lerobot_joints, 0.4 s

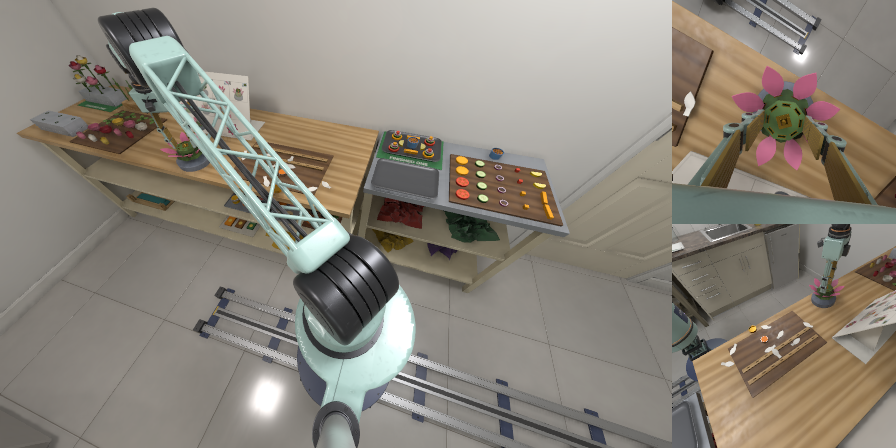R joints 29 67 44 0 70 -141, 969 -517 112, 0 0 -100, 93 38 0, 77. Torso joints 166. Base. Camera 2 141 745, 18 -55 -81, -95 -31 0
{"j1.pos": 28.8, "j2.pos": 66.6, "j3.pos": 43.5, "j4.pos": -0.1, "j5.pos": 69.7, "j6.pos": -140.9, "grip.pos": 44, "t1.pos": 165.6, "forward.pos": 0.0, "left.pos": 0.0, "turn_left.pos": 0.0}

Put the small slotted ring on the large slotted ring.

{"j1.pos": 28.8, "j2.pos": 66.9, "j3.pos": 43.5, "j4.pos": 0.0, "j5.pos": 69.6, "j6.pos": -140.9, "grip.pos": 38, "t1.pos": 165.6, "forward.pos": 0.0, "left.pos": 0.0, "turn_left.pos": 0.0}
